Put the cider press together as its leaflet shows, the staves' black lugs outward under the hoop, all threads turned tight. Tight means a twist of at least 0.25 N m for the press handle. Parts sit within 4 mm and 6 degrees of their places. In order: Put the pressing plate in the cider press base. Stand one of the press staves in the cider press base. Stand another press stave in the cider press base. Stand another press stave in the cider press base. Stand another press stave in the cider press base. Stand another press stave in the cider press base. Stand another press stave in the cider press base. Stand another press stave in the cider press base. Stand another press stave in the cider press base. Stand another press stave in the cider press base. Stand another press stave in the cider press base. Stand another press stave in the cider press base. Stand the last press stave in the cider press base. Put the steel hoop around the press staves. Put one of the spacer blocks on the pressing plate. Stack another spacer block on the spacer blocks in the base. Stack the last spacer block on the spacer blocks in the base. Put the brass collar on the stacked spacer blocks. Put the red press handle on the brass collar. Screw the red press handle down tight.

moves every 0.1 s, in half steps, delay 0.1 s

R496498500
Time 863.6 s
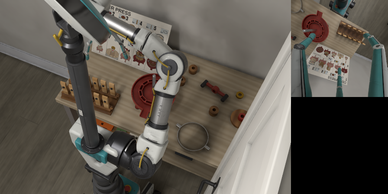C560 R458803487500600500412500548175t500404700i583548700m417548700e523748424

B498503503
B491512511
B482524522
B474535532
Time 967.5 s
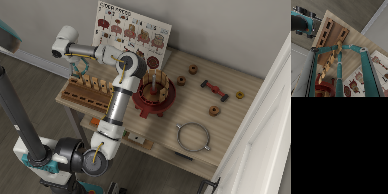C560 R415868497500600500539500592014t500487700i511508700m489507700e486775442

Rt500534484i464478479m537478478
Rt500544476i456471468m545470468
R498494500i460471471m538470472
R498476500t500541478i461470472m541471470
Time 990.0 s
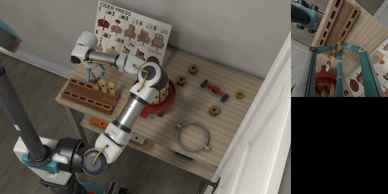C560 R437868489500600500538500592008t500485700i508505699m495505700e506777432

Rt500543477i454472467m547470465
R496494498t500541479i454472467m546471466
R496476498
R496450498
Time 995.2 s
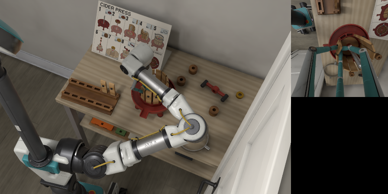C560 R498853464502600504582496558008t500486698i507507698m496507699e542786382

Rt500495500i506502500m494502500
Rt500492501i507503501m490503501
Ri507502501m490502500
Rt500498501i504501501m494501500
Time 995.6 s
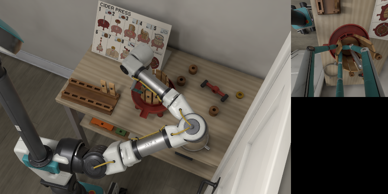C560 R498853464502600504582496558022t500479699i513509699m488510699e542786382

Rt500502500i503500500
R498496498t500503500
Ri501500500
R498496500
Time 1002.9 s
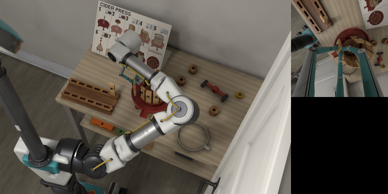C560 R487844471503600501599497514002t500489697i503505698m497505697e532770392

R536502502506504502500
R540506502
R530508502
R516508501
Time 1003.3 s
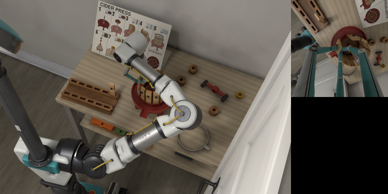C560 R493845471502600503599498512002t500489697i503505698m497505697e534773389

R504508500
R498510498
R498512498
R498514498
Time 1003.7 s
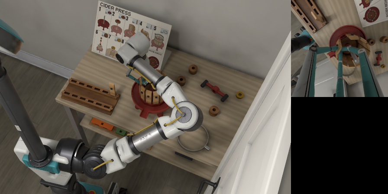C560 R495847472502600503599497512002t500489697i503505698m497505697e535775388

hold
R496504498
hold
hold
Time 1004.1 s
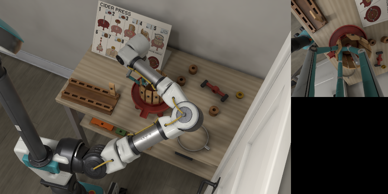C560 R495849472502600503599497512002t500489697i503505698m497505697e536776388

hold
R498506498
R498514498
R498518498
R496516500t500529487i465477478m533478479
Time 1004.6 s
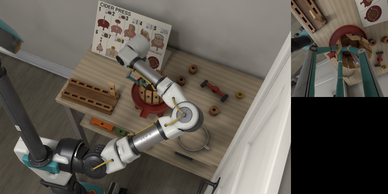C560 R495850471502600503599497512002t500489697i503505698m497505697e536776388

R496510498t500510496i487492494m512492494
R498504498t500499500i501500500m500500501
Rt500499500i501500500m499500500
Rt500499500i501500500m499500500
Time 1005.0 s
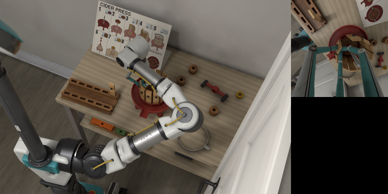C560 R495852472502600503599497512005t500487697i504506698m496506697e536777389

Rt500499499i501500499m499500499
Rt500497500i502501500m497501500
Rt500497500i502501500
Ri502501500m497501500
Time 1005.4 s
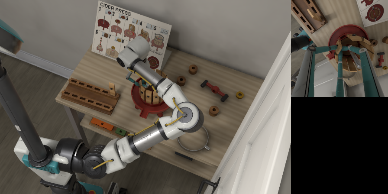C560 R495853472502600503599497512010t500485697i507507698m494507697e537777389

Rt500498501i507503501m494502501
Rt500499502i507502501m493502502
R498498498i506501501
Rt500500501m497500501
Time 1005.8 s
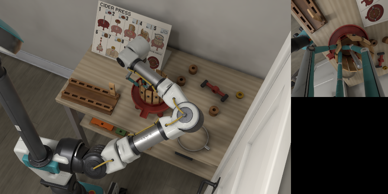C560 R495853472502600503599497512021t500482698i513510699m487509699e537777389

Rt500499500i502500500m498500500
R498494498t500499500
R498474498i501500500e496488494
R496450500500496500500t500499500i501501500m498501500
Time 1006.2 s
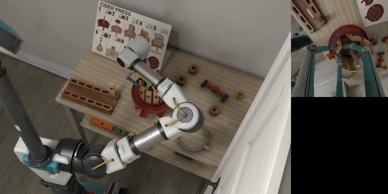C560 R495853472502600503599497512025t500481699i516510699m484510699e537778388

R484432503500474500500
R466432506498450500500m499500500
R431468514498428500500i501500500
R397508522496416500500e470490562
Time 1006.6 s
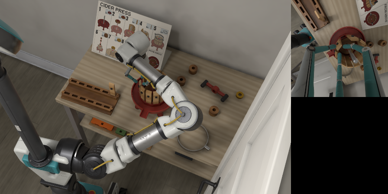C560 R493844472502600503597497524028t500480699i517511699m482510699e535774389

R374540529496410500500e463496582
R368552530496410502500e457500590
R380554527498418502500e459508584
R397554522498428502500
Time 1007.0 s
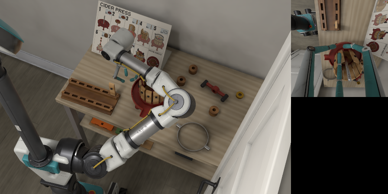C560 R475848476501600501573498568028t500480699i518510699m482510699e528772402

R421550515498442502500
R439544511500454502500
R464528506500470502500
hold
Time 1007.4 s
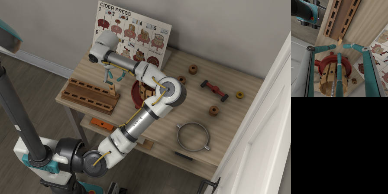C560 R460857480500600500543500590028t500480699i518510699m482510699e522774413

R492502500
hold
hold
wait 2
R498514500
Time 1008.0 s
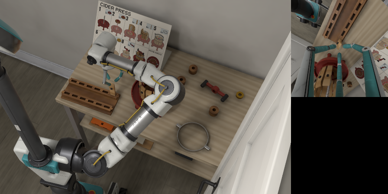C560 R458858480499600500537500593028t500480699i518510699m482510699e521775415

R498528500500502498500
R498538500
R498538500
R496534500500502500500e504514506
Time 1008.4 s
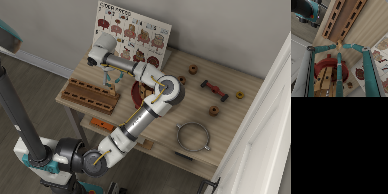C560 R458862481500600500538500593028t500480699i518510699m482510699e522776416

R498528500t500502500i498499500m502499500e504512504
R496518500t500504500i496498500m504498500e502506502
Ri496498500m504498500
Rt500504500i496498500m504498500
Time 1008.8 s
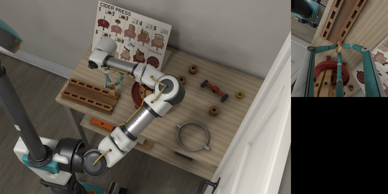C560 R458868481500600500538500592024t500482699i516509699m484509699e522778417

R498498498t500504500i496498500m504498500
Rt500504500i496498500m504498500
Rt500500501i496497500m504497500
Rt500499500i496497500m500499500
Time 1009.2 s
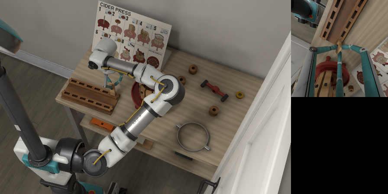C560 R458868481500600500538500592014t500486699i511507699m489507700e522778417

Ri496497500
Rt500509497i492495497m509494497
Rt500526490i474484486m529483486
Rt500540481i459474472m543474472
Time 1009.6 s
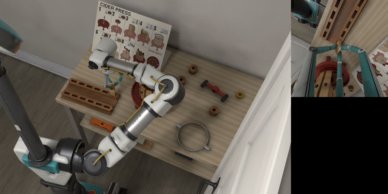C560 R458868481500600500538500592009t500485699i506505699m491505699e522778417

R498494498t500543478i457471468m543472469
R498476498i456471467m544472467
R498452498t500540480
R496424498m544471468
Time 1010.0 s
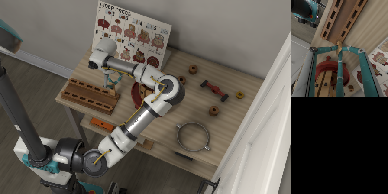C560 R458868481500600500538500592003t500489698i503506698m496505698e522778417

R496400498
R496376500e487454477
R500362500500502500500e483448475
R510374499500516498500
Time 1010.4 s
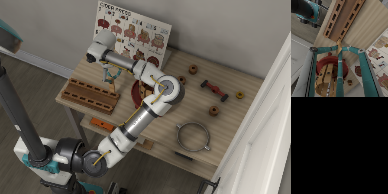C560 R458853481500600500538500592003t500489698i503506698m497505698e521773414

R522400499500536498500
R536442502500560498500
R544472505500580498500e503482474
R550496505500594498500e505486474
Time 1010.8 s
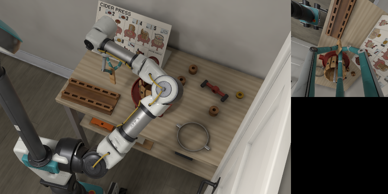C560 R461835481500600501554499584003t500489698i503506698m497505698e519765409

R552506505500598498500e507488476
R554512505500600496500e509492477
R556514505502598496500e509494478
R556516505502598496500e507494480
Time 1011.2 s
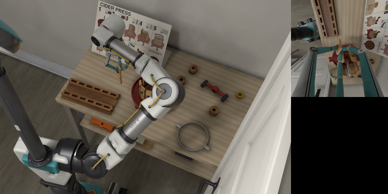C560 R471835482501600500590499543003t500489698i503506698m497505698e519763405

R554516505502598496500e507496480
R552516503502594498500e507496484
R548522499502584498500e509500484
R546528495500558498500
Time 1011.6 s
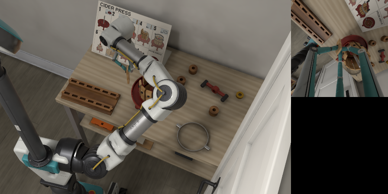C560 R481838483503600499599497487003t500489698i503506698m497505698e520761402

R541534490500530498500
R527526492
R512514495
hold
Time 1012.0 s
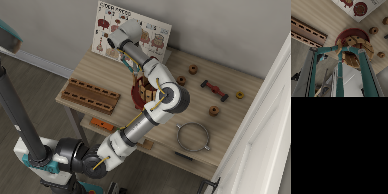C560 R488844483503600499593497462003t500489698i503506698m497505698e523763400

hold
hold
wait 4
R510500495500500502500
R523504489
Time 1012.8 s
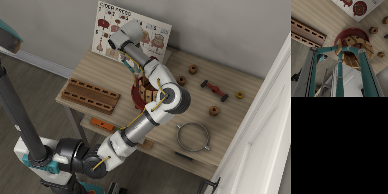C560 R489844482503600499593496463003t500489698i503506698m497505698e523763400

R535506486500498502500
R535508484500498502500
R525506487
R514508493
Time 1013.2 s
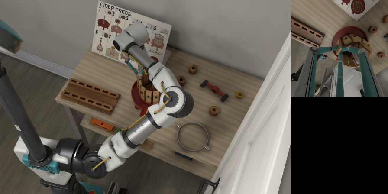C560 R493846481502600499593498463003t500489698i503506698m497505698e526766397

R504508496
R498510498
R496512498
R496514498
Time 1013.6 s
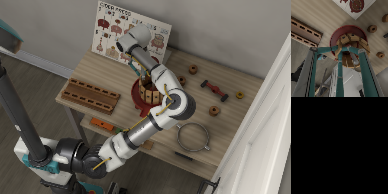C560 R496847480501600499593498464003t500489698i503506698m497505698e528767396

hold
R498504498
hold
hold
